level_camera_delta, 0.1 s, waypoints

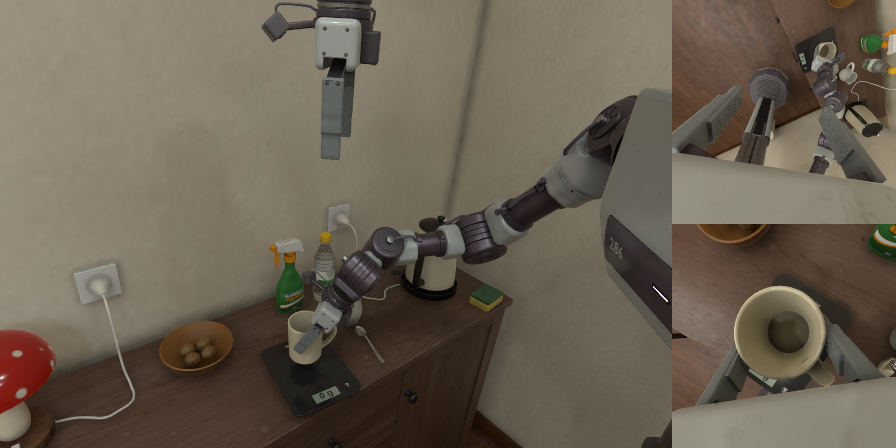R -38 650 733, -49 86 12, 25 0 97, 78. L 9 135 534, 0 100 0, 14 0 99, 104. Camera 754, 2 44 90, 100 -5 0

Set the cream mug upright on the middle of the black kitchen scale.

R493499501500503500478 L502499500500500500500
